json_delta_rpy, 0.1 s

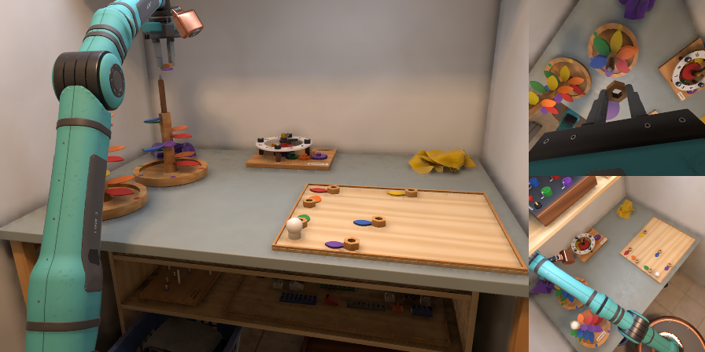R 852 95 382, 1 -1 -100, 84 -54 1, 32. Base. Camera -456 -512 456, 93 22 -31, 21 -98 -4

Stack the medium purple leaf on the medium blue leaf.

{"arm": {"position": {"x": 0.2, "y": 1.2, "z": -0.3}, "grip": 0.27}}
